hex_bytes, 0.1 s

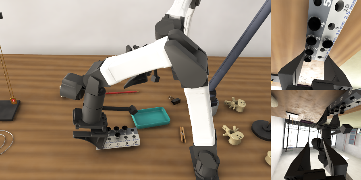R -13 497 729, -81 38 -46, 57 31 -76, 44. L -77 649 611, -17 98 -4, 19 -1 -98, 60. Camera 685, 3 59 81, 100 -5 0

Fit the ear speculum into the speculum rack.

8207B87E87D08387DD6AC85880D8577F781E82E575
